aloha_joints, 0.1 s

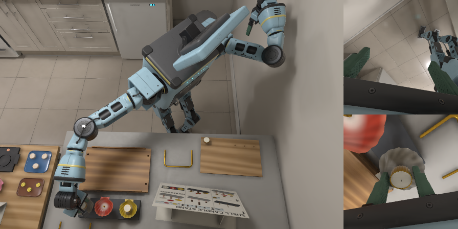R joints 93 102 -91 55 -80 81 -70, 175 -829 128, 0 0 -100, 39 -92 0, 43. L joints 118 4 49 130 53 110 34, 130 476 374, -1 0 -100, 0 -100 0, 110. Torso joints 481. Base. Camera 591 -582 1378, -34 30 -89, 69 73 -2
[2.052, 0.076, 0.856, 2.276, 0.918, 1.921, 0.588, 1.00, 1.627, 1.785, -1.587, 0.966, -1.398, 1.406, -1.230, 0.39, 0.481, 0.000, 0.000, 0.000]

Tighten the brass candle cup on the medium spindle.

[2.052, 0.076, 0.855, 2.276, 0.917, 1.921, 0.588, 1.00, 1.606, 1.785, -1.574, 0.964, -1.389, 1.403, -1.710, 0.39, 0.481, 0.000, 0.000, 0.000]
